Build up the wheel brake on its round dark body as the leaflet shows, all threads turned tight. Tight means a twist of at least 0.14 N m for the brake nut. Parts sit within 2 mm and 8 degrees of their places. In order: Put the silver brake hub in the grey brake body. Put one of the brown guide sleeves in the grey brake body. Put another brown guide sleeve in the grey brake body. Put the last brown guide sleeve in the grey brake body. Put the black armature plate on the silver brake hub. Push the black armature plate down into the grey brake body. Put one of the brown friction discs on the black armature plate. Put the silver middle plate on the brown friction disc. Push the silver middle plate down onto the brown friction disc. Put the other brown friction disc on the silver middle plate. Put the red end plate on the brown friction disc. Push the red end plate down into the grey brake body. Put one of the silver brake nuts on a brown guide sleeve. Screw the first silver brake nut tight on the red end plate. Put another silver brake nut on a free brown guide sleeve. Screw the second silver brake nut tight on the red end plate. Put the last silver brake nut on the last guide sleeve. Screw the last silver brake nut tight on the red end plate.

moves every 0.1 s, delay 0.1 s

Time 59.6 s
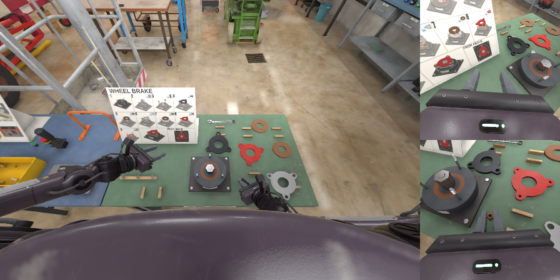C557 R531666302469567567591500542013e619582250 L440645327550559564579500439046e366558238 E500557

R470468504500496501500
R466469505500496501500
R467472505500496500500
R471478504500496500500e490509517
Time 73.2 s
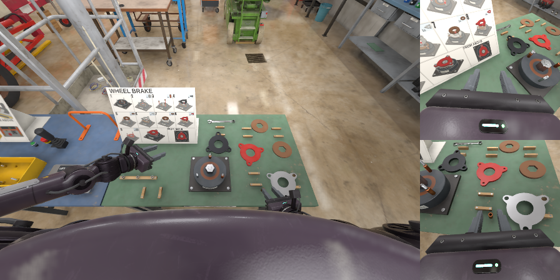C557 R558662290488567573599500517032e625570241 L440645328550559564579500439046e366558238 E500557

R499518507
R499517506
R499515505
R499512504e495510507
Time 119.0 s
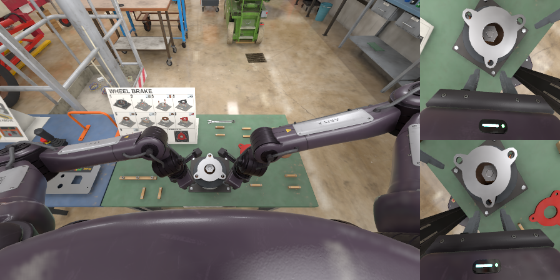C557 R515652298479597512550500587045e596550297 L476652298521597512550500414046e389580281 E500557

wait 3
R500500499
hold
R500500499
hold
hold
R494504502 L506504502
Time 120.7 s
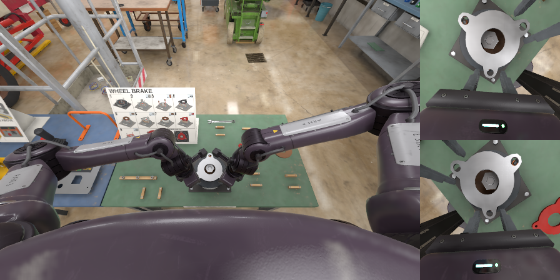C557 R510657301479597512550500587045e591554300 L481657301521597512550500414046e393584283 E500557

R500500500500500500460 L501499500500500500460
R500499500501500500460
L500500499500500500466
R500499499500500500500
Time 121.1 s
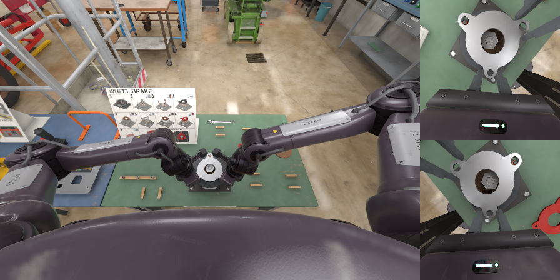C557 R511657301479597512550500587031e591554300 L481657301521597512550500414031e393584283 E500557

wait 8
R499499498
hold
hold
R500499499
R500498499 L500499499
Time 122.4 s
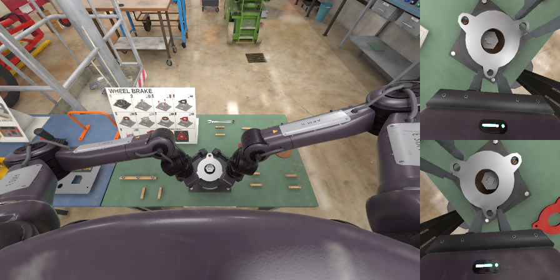C557 R510657301479597512550500587031e591554300 L481657301521597512550500414031e393584283 E500557

R500497500 L501498500
R500496501 L501496501
R500496503 L501496504
R500498505 L501498506
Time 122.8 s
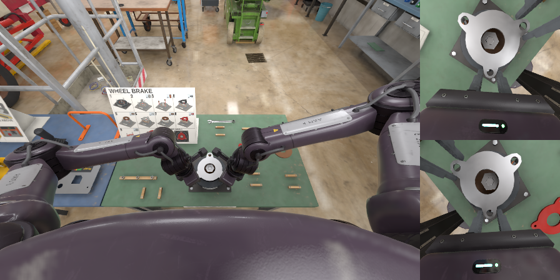C557 R511656302479597512550500587031e591553300 L481656302521597512550500414031e394583284 E500557

R500503504 L501503504
R500508501 L501507501
R500510499 L501509499
R500509498 L500509498
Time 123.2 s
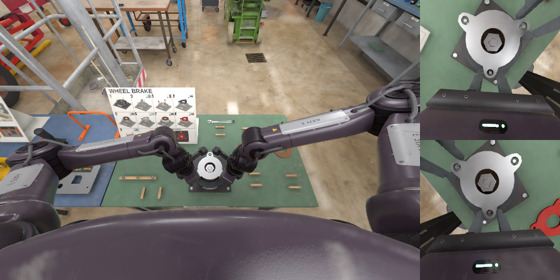C557 R511659303479597512550500587031e591554300 L481659303520597512550500414031e394584283 E500557

R499508498 L500508498
R499507499 L500507499
R500504499 L501504499
hold
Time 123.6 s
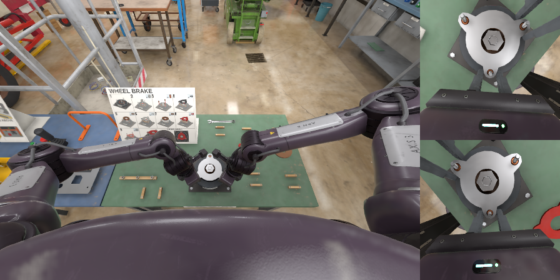C557 R511663303479597512550500587031e590557300 L481663303521597512550500413031e394585282 E500557

R500499499 L501499499
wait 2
R499502499 L501502499
R499505499 L501504499
L501503499
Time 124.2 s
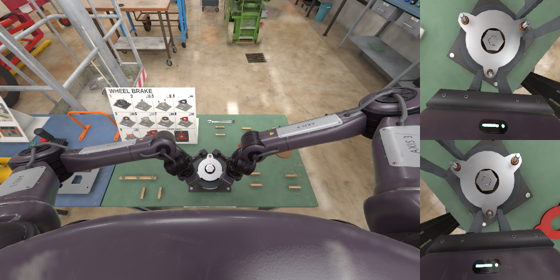C557 R511663303479597512550500587031e590558300 L481663303520597512550500413031e394586282 E500557

R500500499
hold
hold
R500499498500500500515 L501500498500500499515
hold
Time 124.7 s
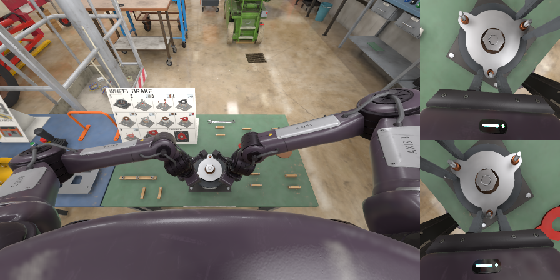C557 R511664303479597512550500587031e590558301 L481664303520597512550500414031e394586282 E500557

hold
hold
R500499499 L500499499
hold
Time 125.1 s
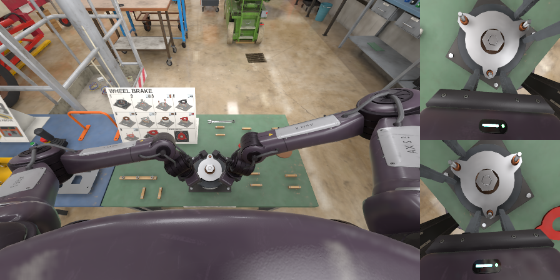C557 R510664303479597512550500587046e590558301 L481664303521597512550500414046e394586282 E500557

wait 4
R501500499
hold
hold
hold
R506490498501501500500 L495490498
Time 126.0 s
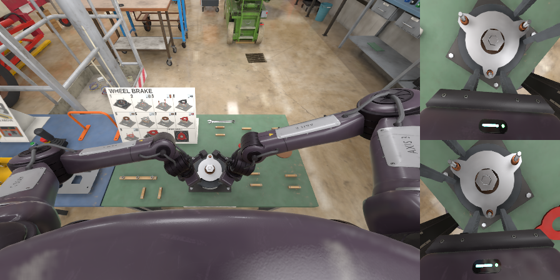C557 R511664303479597512550500587046e590558301 L481664303521597512550500414046e394586282 E500557

R513480498502502501507 L490480498502499499500
R525482505504507503500 L482478504505496495500
R535490511506512504514 L475482510507494491500
R539496516508514504500 L473486515509493489500
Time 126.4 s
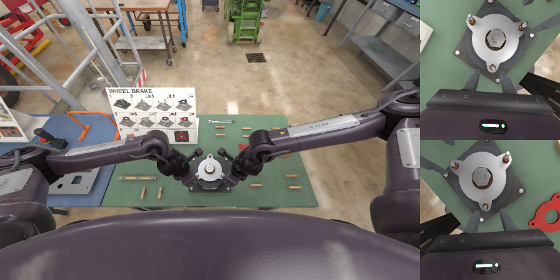C557 R517658304478596516555498584046e598555295 L476658304524596516553501415046e387582277 E500557

R540500519509514504520e540506455 L473489517510492489500
R540502520509514505500e538510449 L473491519510492489500
R542502520508515505507e531509449 L473491519510492488500
R542501520508515505500 L473491519510492488500
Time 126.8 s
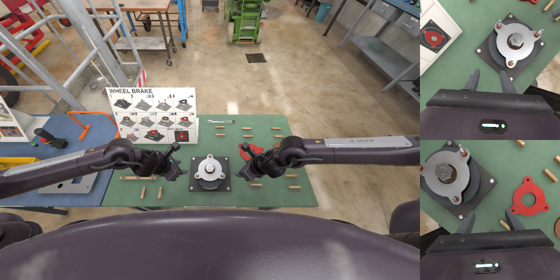C557 R534658313477592533571493570068e616556276 L465653312536588532562503422046e372572259 E500557

R541501520509515505507 L472491519510492489500
R540501519509515504500 L472491519510492489500
R541501519509515504507 L472491518510492488500
R542501519509515505500 L475491516510493489500
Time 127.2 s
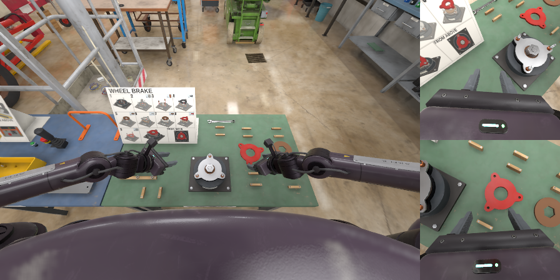C557 R552658322480585549586491551082e624557258 L452649320545575549572503431046e366561246 E500557

R542501519509515505507 L477492515509494491500
R542501519509515505500 L483494511506495493500
R541502519509515505507 L488496507504497495500
R542502519509515504500 L494497504503498498500
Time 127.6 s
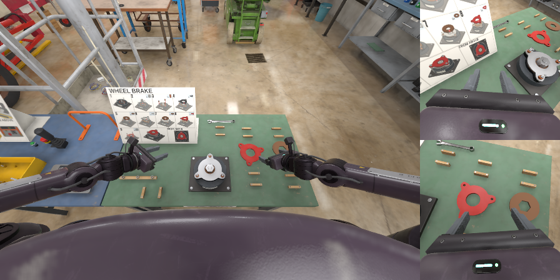C557 R571659331487576563596493528096e626556250 L442645327549561562578500438046e365557241 E500557

R541503519508514504505
R537504518508513504500
R531506516507511504500
R522508512505508502500
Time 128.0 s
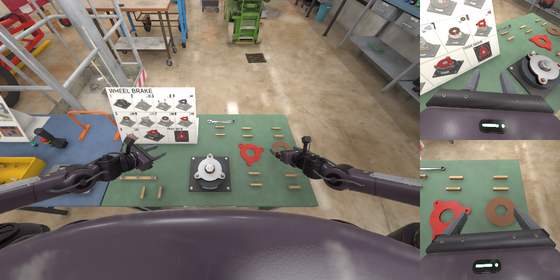C557 R590661341498566575600498505108e626558250 L441645328549559564579500439046e365557240 E500557

R512508509503505501500
R505505504
hold
hold
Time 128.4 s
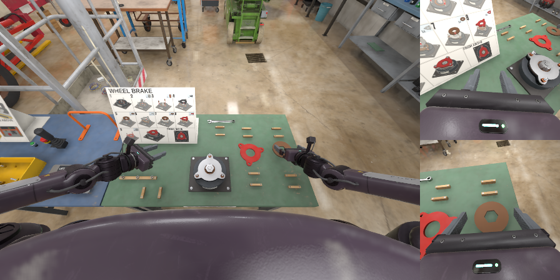C557 R595664345501563577600500498108e625560253 L441645328549559564579500439046e365557240 E500557

hold
hold
R500500499
R500504501500499500500
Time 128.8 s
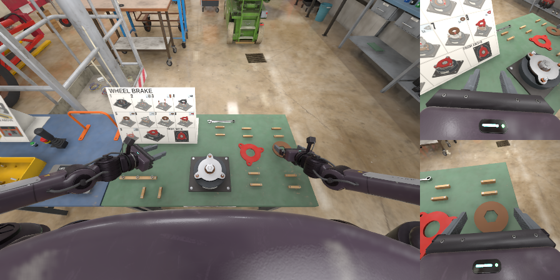C557 R595664344501563577600500498108e625560253 L441645328549559564579500439046e365557240 E500557

R500512504500497500500
R500517506500497500500
R500517506e494513512
R500516505
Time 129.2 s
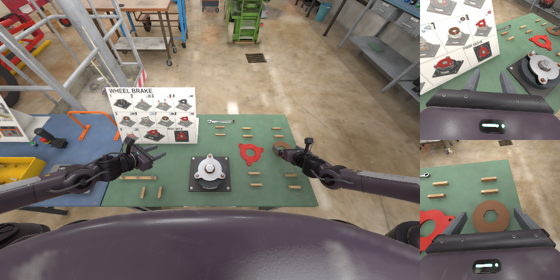C557 R595669346499564577600500501108e624563257 L441645328549559564579500439046e365557240 E500557

R500514505
R500509504
hold
hold
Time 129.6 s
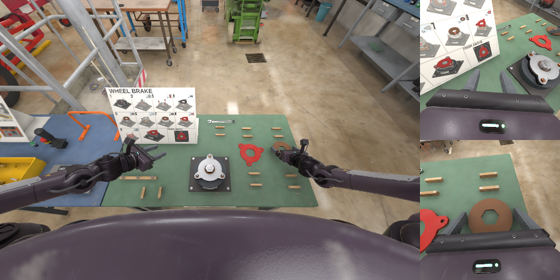C557 R595675349499564577600500502108e621567261 L441645328549559564579500439046e365557240 E500557

hold
R500499499500500500460
R499499499500500500460
R499499499500500500460
hold
R500499499500500500460
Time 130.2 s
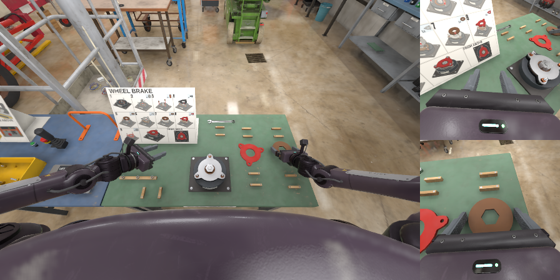C557 R595676349499564577600500501103e621568261 L441645328549559564579500439046e365557240 E500557

R500499499500500500490
R500499499500500500490
R500499499500500500490
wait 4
R497487498500499500500
R491476496500497500500
R476476492500493500500 L499499498
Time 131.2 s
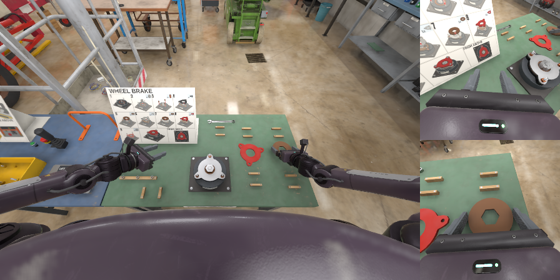C557 R595674348498564577600500502103e622566259 L441645328549559564579500439046e365557240 E500557

R461480487501489500500
R452484484501486500500
R449487484500485500500
R448488483500485500500
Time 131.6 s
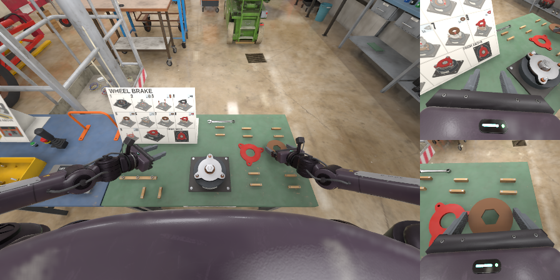C557 R580665344487564576599500517103e624563255 L441645328549559564579500439046e365557240 E500557

R449488482500485500500
R449489481500485500500e498499508
R448489481500485501500
R448489482500485501500
